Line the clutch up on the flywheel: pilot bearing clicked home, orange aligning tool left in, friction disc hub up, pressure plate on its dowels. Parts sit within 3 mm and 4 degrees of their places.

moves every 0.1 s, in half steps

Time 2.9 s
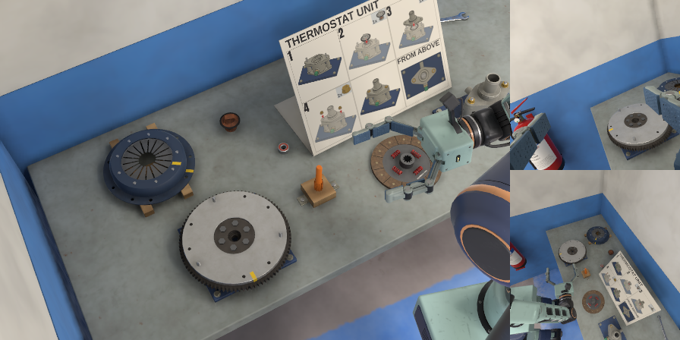C555 R539743420405507469470511595138e611659403

R500500500500500500460
R498500504500502500460
R496500509499506497460
R489500521496512494460
R482500531493520491460
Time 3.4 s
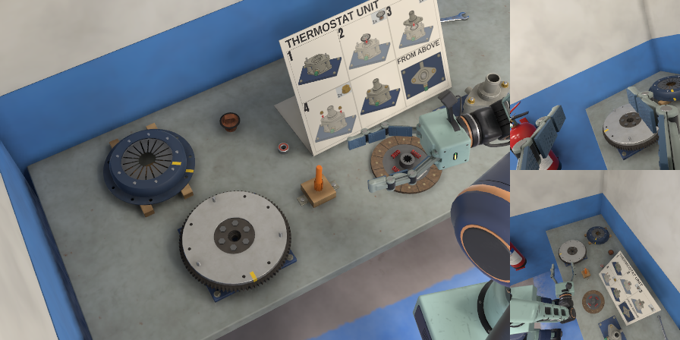C555 R537743424404509475476514596092e611659402

R474502545493530486460
R467504557490538483460
R462510562489542480473
R462518562487544479500
R466526559489546480500
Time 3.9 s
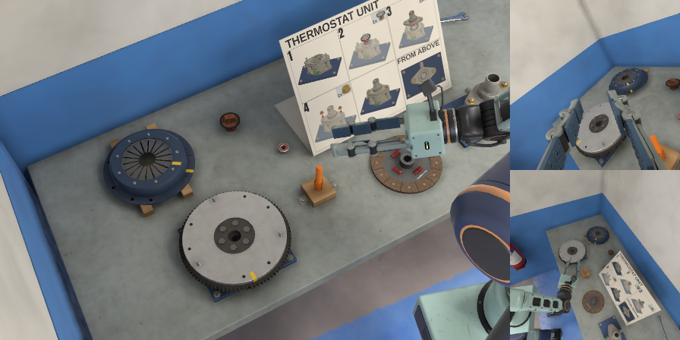C555 R528746440404525509515525596043e605654390

R465538557489548480500
R467546551488546477500
R468552549488546477500
R467554547488548477500
R468558545488548477500
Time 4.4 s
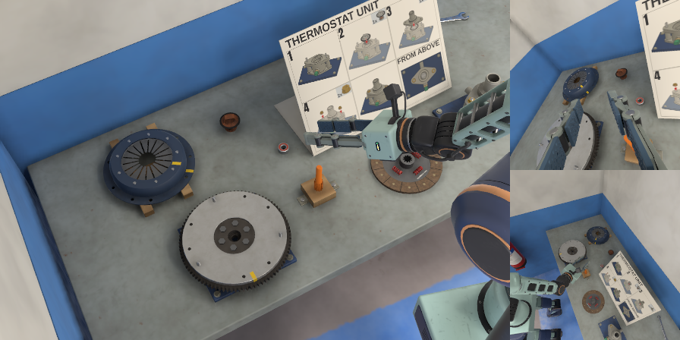C555 R518760454422546543559527576043e599652385

R475546533490536483500
R486528518494522489500
R493514510496512494500
R495510507497508497500e484502497
R495514507498508495500e473502493
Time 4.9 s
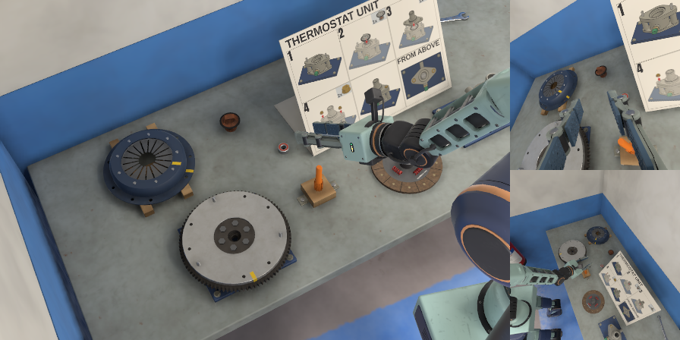C555 R515766459434554553572526564043e593654388

R493514506498508495500e465502489
R494510508497508497500e465502485
R494510508497508497500e462502482
R495516507496510494500e452504479
R495516507498510495500e446506473
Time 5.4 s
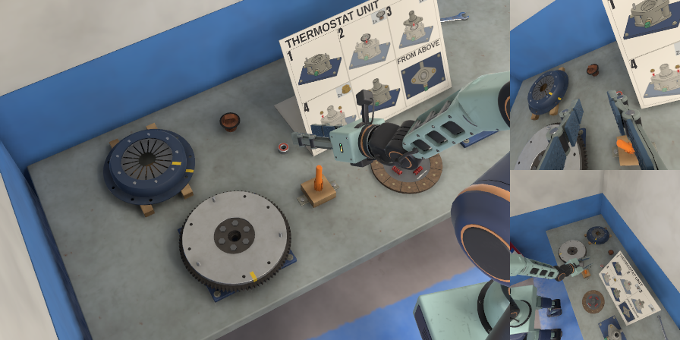C555 R514770461441559556578525557043e582654384

R492508509500508496500e444508463
R490508513498512495500e434514456
R487516516497518492500e421522451
R483520519497520492500e418530452
R485522520495520491500e426532459
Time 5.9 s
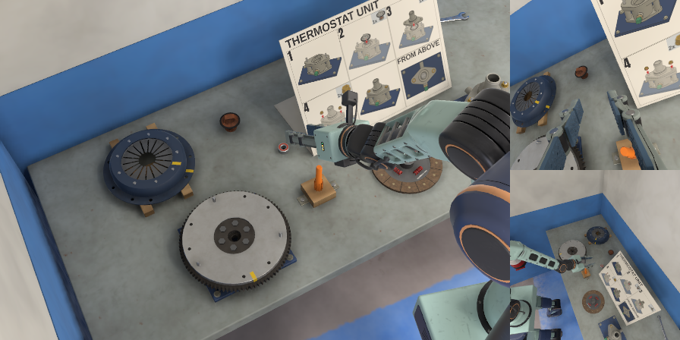C555 R510774465453564561587521545043e563659373

R485528524494522489500e426540464
R477540534492532483500e413556469
R467550540491540481500
R465554541489542480500
R473552538488540482500
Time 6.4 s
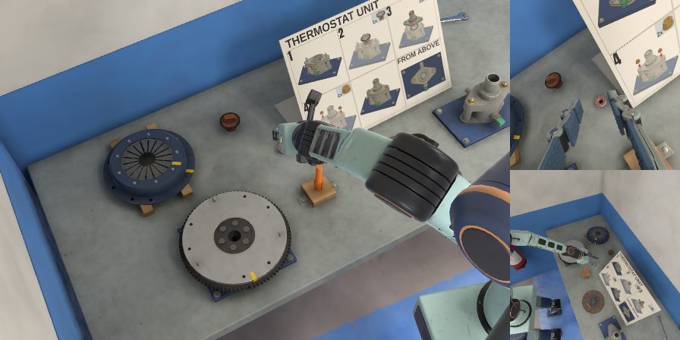C555 R503786475486575565599509512043e542674369

R478544532492536483500e454552541
R482532523495526487500
R488518517496516494500
R494512508497510497500
R498506504
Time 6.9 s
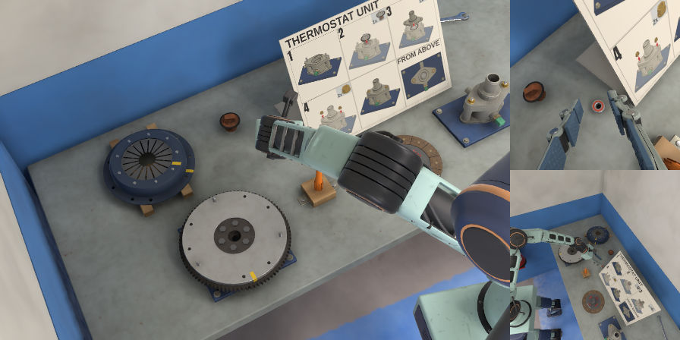C555 R500793480505578562600500492043e533684378

hold
hold
R501506503e504498511
R500516504e501502518
R500530511e493514521
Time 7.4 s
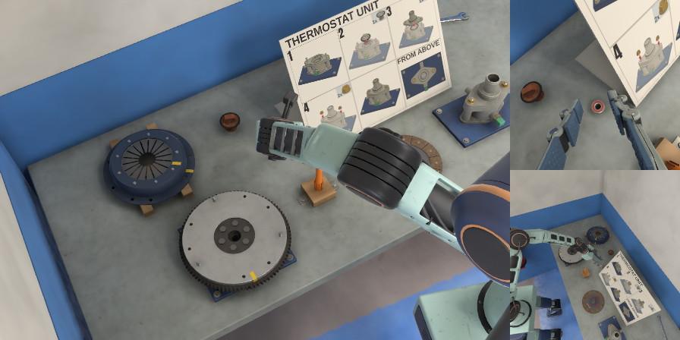C555 R500795481505578562600500492043e533685380

R497544512e488524523
R498550514e487528525
R499548513e487528525
R500540511e491522522
R501528509e496516520
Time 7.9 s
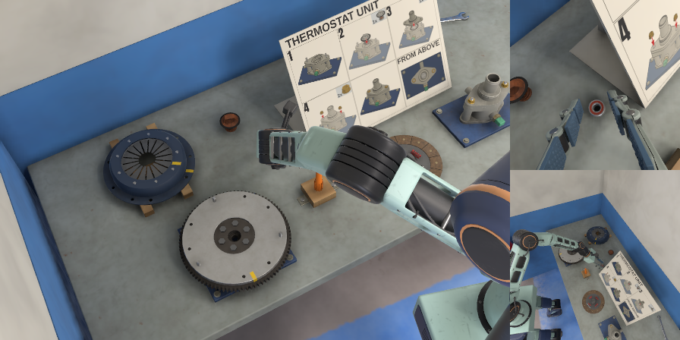C555 R500807485505578562600500492043e530692387

R500518504e500508515
R501510503
R499504502
hold
hold
hold
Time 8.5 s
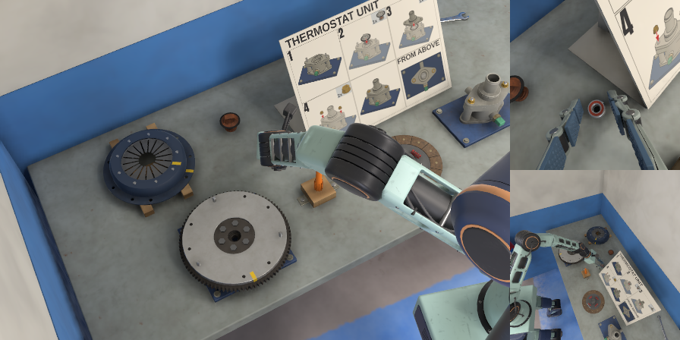C555 R500809485505578562600500492043e530693389

R500500500500500500473
hold
hold
hold
hold
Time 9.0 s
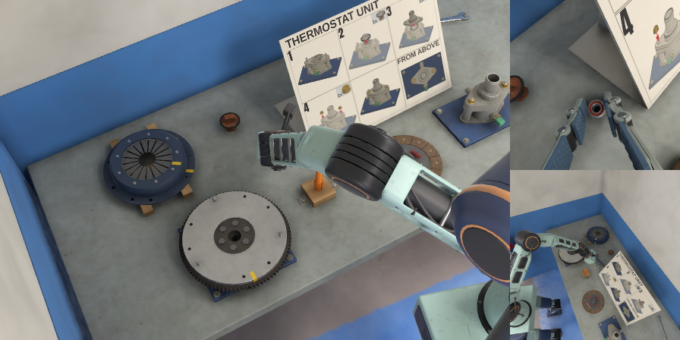C555 R500809485505578562600500492027e530693389

hold
R501496498
R501490498
R498480495500498500500e517480507
R494470489500494500500
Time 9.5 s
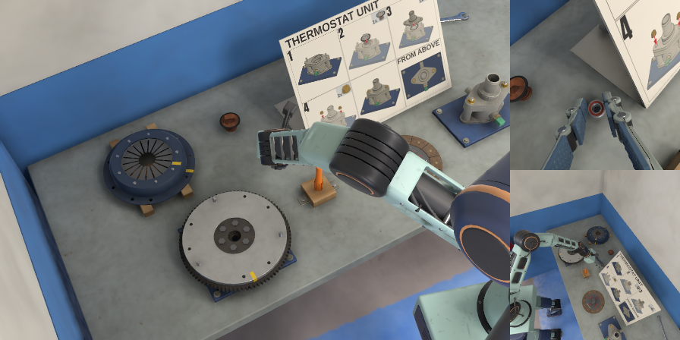C555 R499806485504578563600500494027e532691389

R490458474500486500500
R480452455500478500500
R473450436500468500500
R464454417500458500500
R461460407500454500500
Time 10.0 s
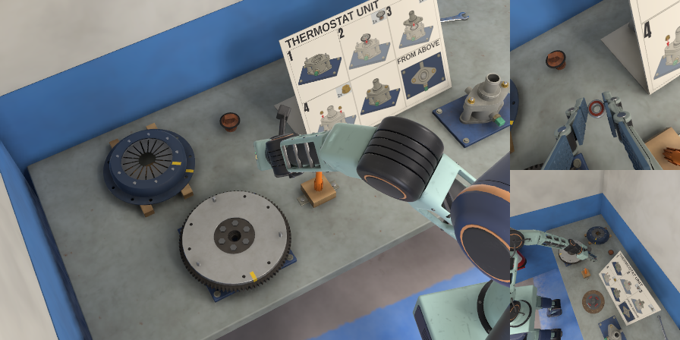C555 R492794468485578561597500523027e539678378

R458466399498452499500
R457472397498450499500
R457480397500450500500
R456488394500450500500
R456496394500452500500
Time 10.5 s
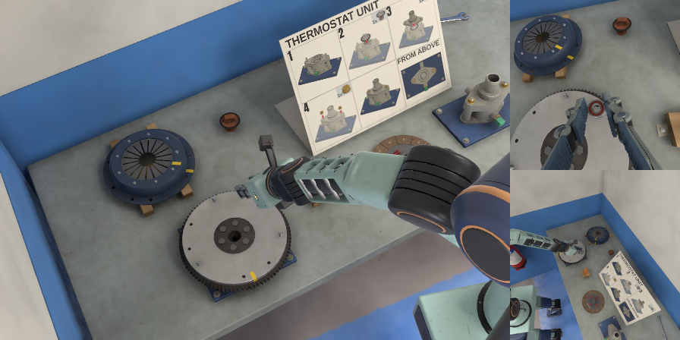C555 R480788439459578547575500566027e547669361

R460504405500456500500
R465514420500462500500
R474520439500472500500
R481522457500480500500
R491520476500488500500
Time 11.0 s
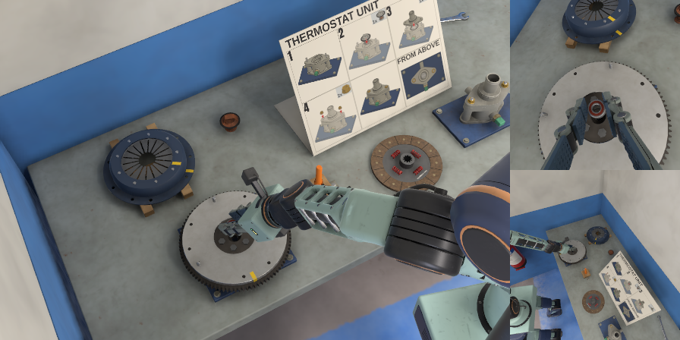C555 R472792421447578534554500584027e544673348

R497516492
R500510500
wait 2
R500500500
hold
R500502500
R502504501
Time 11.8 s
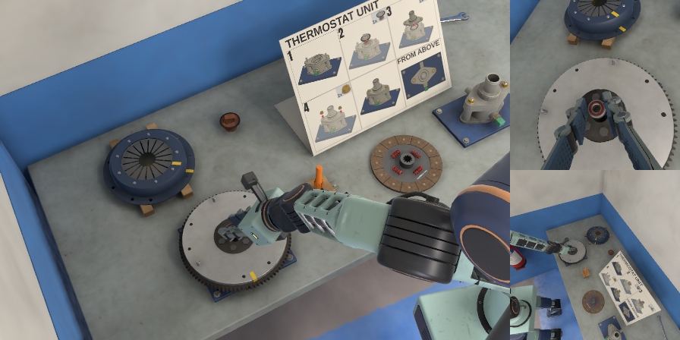C555 R472794421447578533553500585027e542676347

R503506499
R505508498
R505508498
R503510499
R500512500
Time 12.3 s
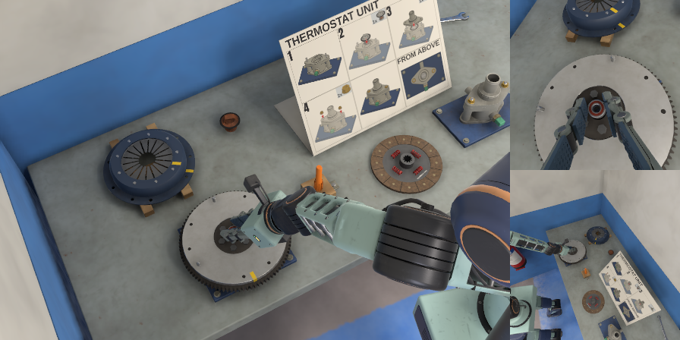C555 R473796420447578533553500585027e540678345

R500512500
R500508500
R501506498
R500504500
hold
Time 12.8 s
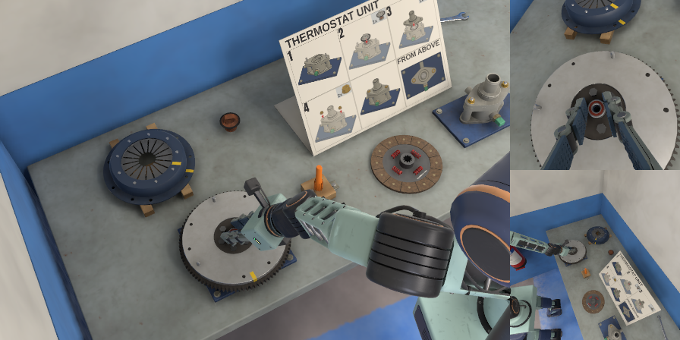C555 R473798420447578533553500585027e538680344

R500502500500500500510
R500500500500500500507
hold
hold
R500498500
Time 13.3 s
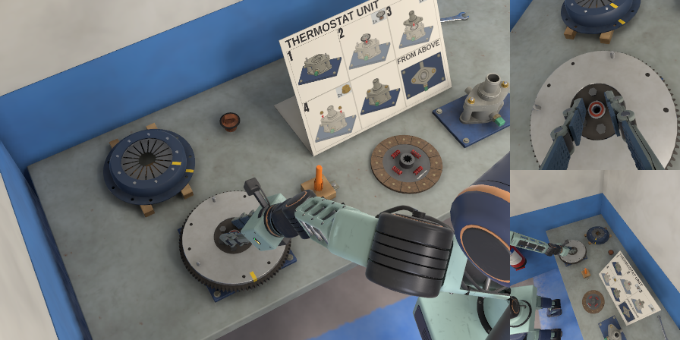C555 R473799420447578533553500585034e538680344

R500496500
R500494500
R500492500
R500492500
R500492500
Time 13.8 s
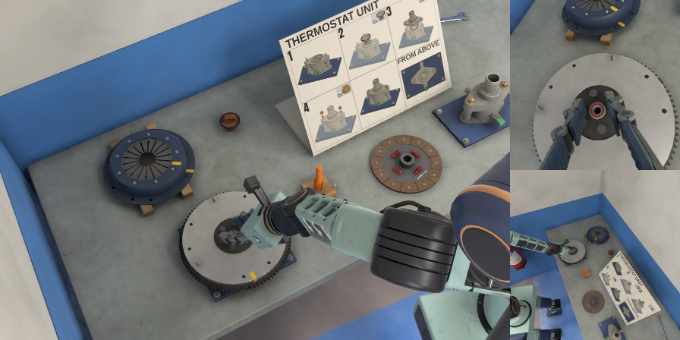C555 R473797420447578533553500585034e540678345

R500494500
hold
hold
R500500500500500500480
hold
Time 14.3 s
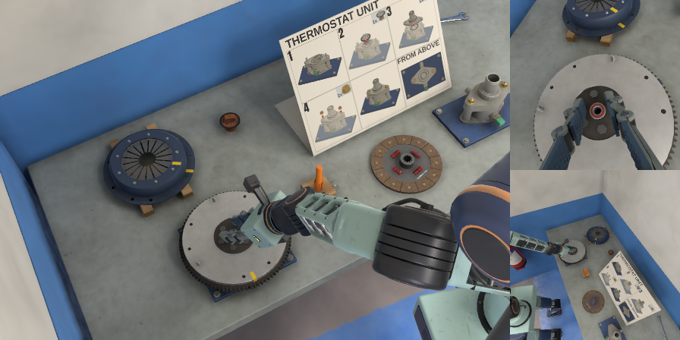C555 R473796421447578533553500585029e540677346

hold
hold
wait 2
R500502500
R500506500
R500508500
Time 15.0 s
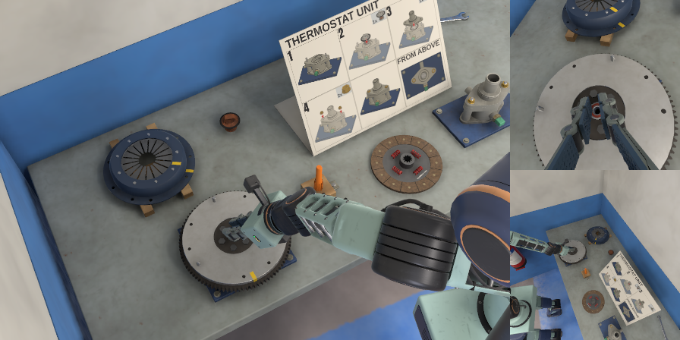C555 R473797421447578533553500585014e540678345

R501510498
R501510498
R500510500
R499510502
R500516500
